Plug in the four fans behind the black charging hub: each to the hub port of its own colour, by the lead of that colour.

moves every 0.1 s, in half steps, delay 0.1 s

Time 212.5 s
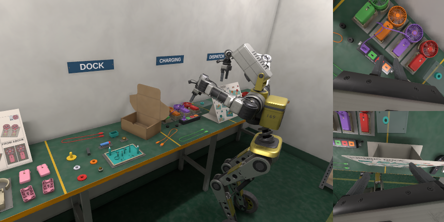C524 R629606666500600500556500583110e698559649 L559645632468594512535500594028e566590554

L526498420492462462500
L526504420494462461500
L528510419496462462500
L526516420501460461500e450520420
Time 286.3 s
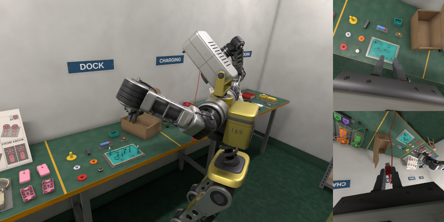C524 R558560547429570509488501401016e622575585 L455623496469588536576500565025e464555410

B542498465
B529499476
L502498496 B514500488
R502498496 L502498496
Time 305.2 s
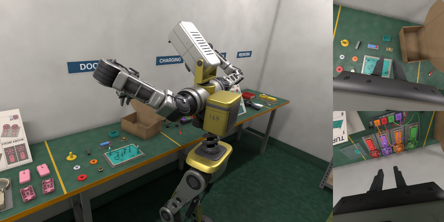C524 R560586636473590533421499438029e625579587 L445611516473588539582500558025e450545426

R500472500e505464497 L500472500e497462502
R500484500e505476497 L500484500e498474504
hold
hold
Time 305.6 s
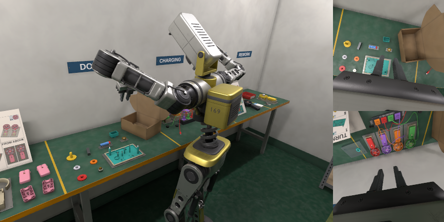C524 R560580636473590533421499438029e625571586 L445605516473588539582500558025e449537426

hold
L500498500
hold
B499500501
B499500502
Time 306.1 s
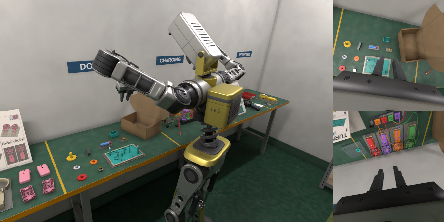C524 R560580636473590533421499438029e625572586 L445605516473588539582500558025e449537426

B500500504
B501500506
B500500508
B500500509
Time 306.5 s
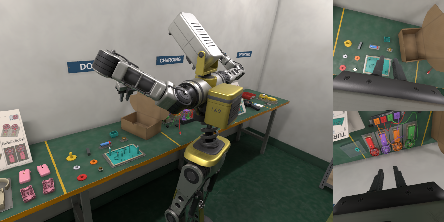C524 R559580636473590533422499437029e624572587 L444605515472588538581500559025e450537425

B500500511
B500500513
B500500514
B500500515
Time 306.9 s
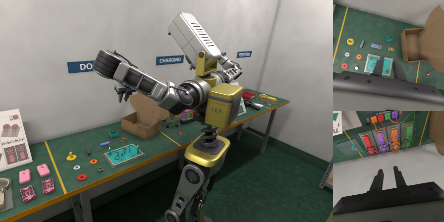C524 R553580636472590532424499435029e620572589 L443605511471588537579500561025e452537421

B500500516
B500500516
B500500517
B500500517
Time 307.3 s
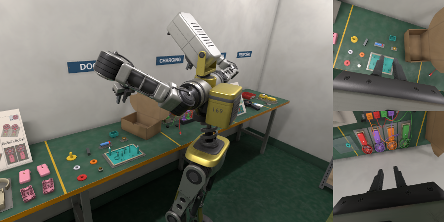C524 R546580635470590531427499431029e615572592 L442605506469588536576500565025e454537416

B500500518
B500500517
B500500517
B500500516
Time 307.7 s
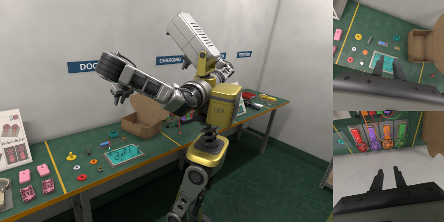C524 R537580634469590529431499428029e609572595 L440605499468588534573500569025e457537411

B500500516
B500500515
B500500514
B500500512
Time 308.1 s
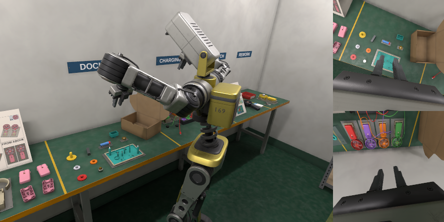C524 R530580633467590528435499424029e603572597 L439605494466588533569500572025e461537406

B500500510
B500500509
B500500507
B500500505
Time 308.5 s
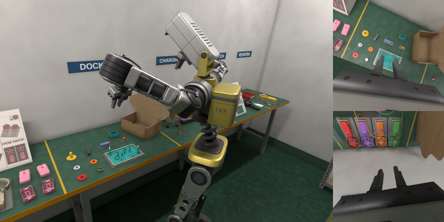C524 R524580632466590527437499422029e599572598 L438605490465588532567500574025e463537403

B500500503
hold
hold
hold
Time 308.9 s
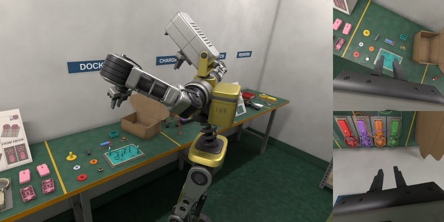C524 R523580632466590526438499422029e597572599 L438605489465588531566500575025e464537402

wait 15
B498500503
B495500510
B490500519
B485500528
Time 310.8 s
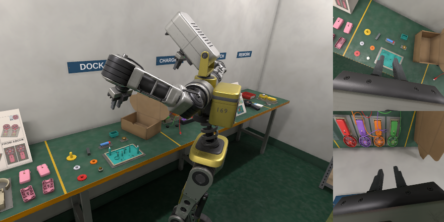C524 R521580631466590525439499420029e597572599 L439605486464588531564500576025e465537401

R499498498 L501500497 B481499537
B477499545
B473499552
B470499558
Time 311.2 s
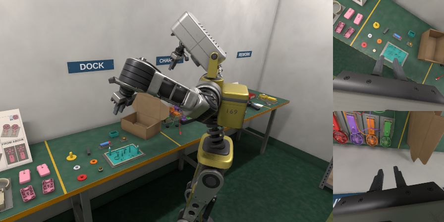C524 R510580622463590521449499414029e590571600 L447605469461588526555500584025e481537388

R501500497 B467498564
L502498499 B464497569
B462497574
B460497577
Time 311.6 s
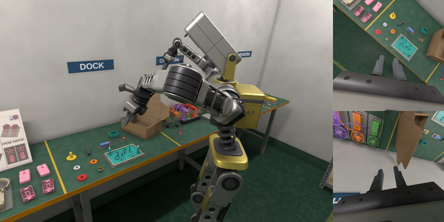C524 R496580605460590514467499406029e579571599 L464605442456588518537500593025e512537371

B459497580
R500500500 L500500500 B458497581
L500500500 B458497582
B458497582
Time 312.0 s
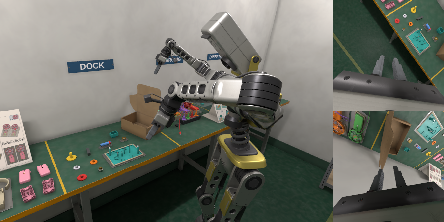C524 R484580581457590503491499400029e566571596 L492605415453588507514500599025e555537358

B458497581
B459497579
B461497576
B464497572
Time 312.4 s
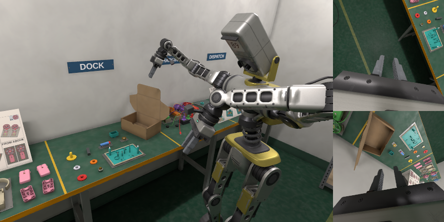C524 R477580552458590492518499402029e551571587 L530605394453588494487500599025e612538356

R498500501 B466498567
B468498561
B471498554
L498500501 B476499547
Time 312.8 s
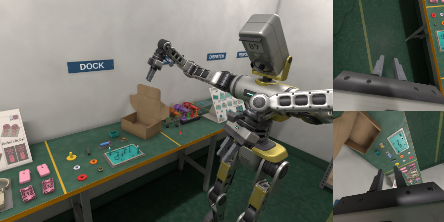C524 R477580533460590485534500406029e545571581 L555605387455588486470500596025e639538362

B480500540
R498502501 L497502499 B484500533
B487499524
R499500503 B492500515
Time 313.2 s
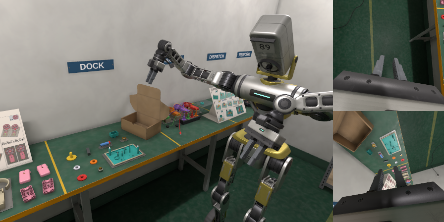C524 R479580521462590480545500411029e540571575 L573605384457588481460500591025e661537370

R499500503 L497500502 B496500506
B495500497
B486500488
B473501479
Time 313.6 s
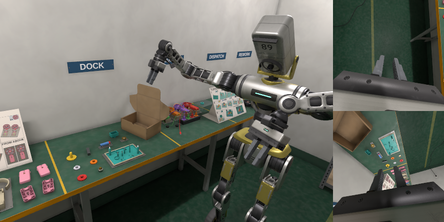C524 R480580521462590480546500411029e540572575 L575605385457588481459500591025e665537373

R504498507 L503496505 B461501471
B452501464
B445502458
R501500502 L499500503 B439503454
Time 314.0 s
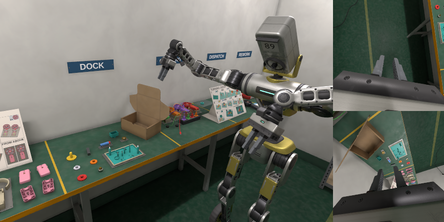C524 R497580548461590484537499407029e560572593 L580605403455588485467500595025e667537381

B435503451
B434503449
B435503450
R500500500 B439503452
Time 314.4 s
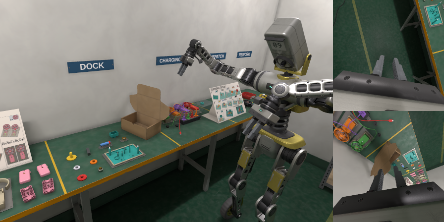C524 R531580586458590490523499403029e598572620 L590605430454588492482500598025e672537394

B444502456
R499500498 B450502461
B458501468
B469501476
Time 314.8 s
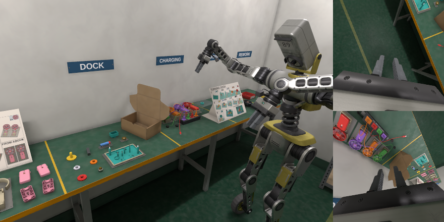C524 R563580613457590495510499401029e635572640 L602605452453588497495500600025e679537406

R495500496 L498502497 B480501485
L497502495 B492500493
R495502496 B504500492
B516500482
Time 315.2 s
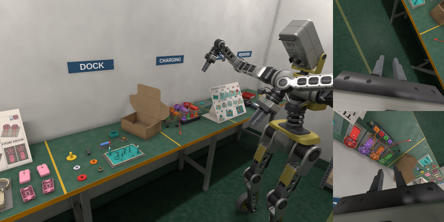C524 R573580621457590497506499400029e651572646 L606605458453588500499500600025e683537410

B527499468
R498502501 L497502502 B537498454
R499502503 B545497443
B552497435
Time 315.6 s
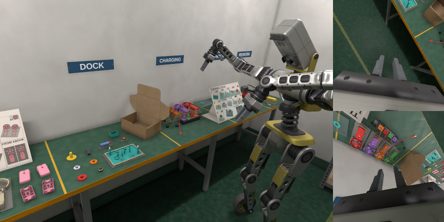C524 R572580631457590502495499400029e651572647 L587605465453588505510500600025e662537410

R499500503 B556497429
B559496426
L498500501 B558496426
B556496430
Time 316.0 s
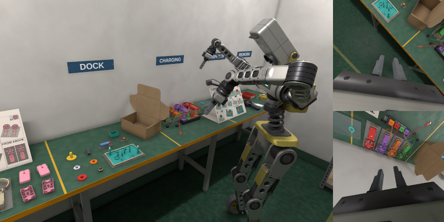C524 R573580652458590511474499403029e654572650 L552605486455588515531500595025e615537416

B551497436
R502500499 B544497445
B535498456
R502500499 B525499468
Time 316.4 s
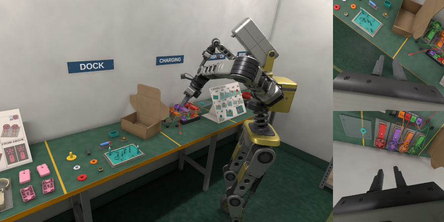C524 R577580669461590518457499410029e657572653 L526605511459588523548500588025e573537430

L503498498 B514500482
R501498497
R501498497 L504498495
hold
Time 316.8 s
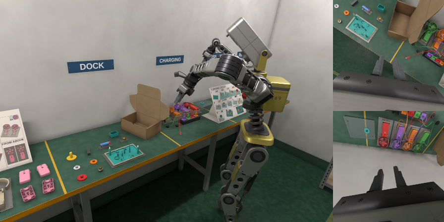C524 R579580673462590520453499412029e658572653 L521605517460588524552500586025e561537437

hold
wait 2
L500500500
hold
hold
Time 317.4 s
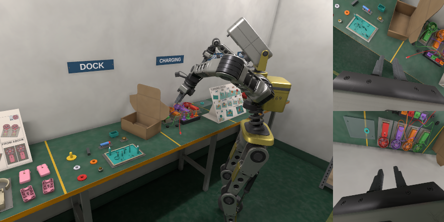C524 R579580673462590520453499412029e658572653 L521605517460588525551500586025e561537436

L502508511499504498495
L504520521498510497500
L508538541496518493500
L511554557493524490500
